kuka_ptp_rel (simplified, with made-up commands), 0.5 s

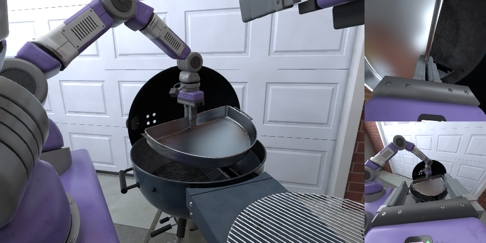R joints 16 5 -15 109 61 95 44, 381 -197 1099, 21 97 -9, 96 -19 20, 94. L joints 7 43 -12 82 -15 50 7, 526 318 766, 1 1 -100, -22 98 1, 9. Torso joints 88. Camera 115 -429 1050, 43 85 -31, 89 -46 -3

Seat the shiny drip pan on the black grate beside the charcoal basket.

L: PTP_REL {A1 4.44, A2 1.79, A3 7.14, A4 -4.27, A5 -4.77, A6 3.61, A7 -25.45}
L: GRIP(0.4)
